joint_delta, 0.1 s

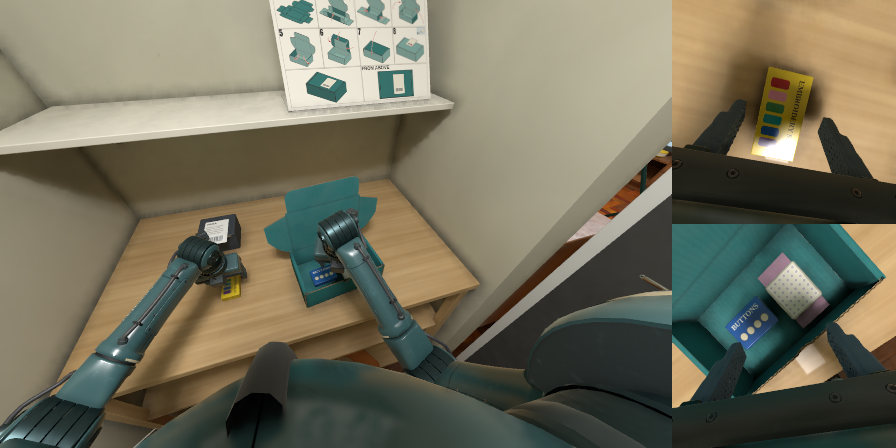R joints 18 -3 -23 106 -10 -110 40, 462 -119 117, 31 -12 -94, -37 -93 0, 87. L joints 31 22 -36 84 23 -83 35, 548 199 40, 33 4 -94, 8 -100 -1, 78. Torso joints 474. Base. Head -14 43. Camera 110 -20 607, 71 -17 -68, -24 -97 0

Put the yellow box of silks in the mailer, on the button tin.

L489493494473489534499500 B500500500
